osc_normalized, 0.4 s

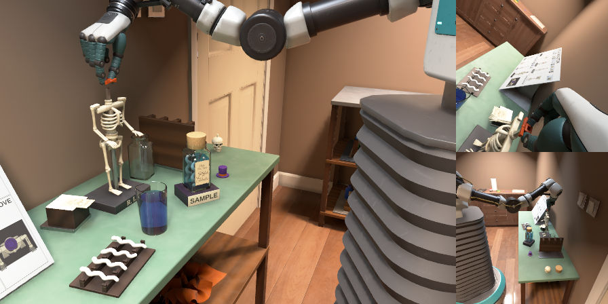R 653 -259 285, 8 6 -99, 45 89 9, 1, tips 16 36 124, 16 61 126, 6 44 65, -10 42 57, -22 42 52. Base. Camera 437 584 427, -5 -94 -34, -100 5 2

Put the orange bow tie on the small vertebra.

[0.008, 0.007, -0.056, 0.004, 0.005, 0.001, 1.00, 0.000, 0.000, 0.000, 0.000, 0.000, 0.000, 0.000, 0.000, 0.000, 0.000, 0.000, 0.000, 0.000, 0.000, 0.000, 0.000, 0.000, 0.000]
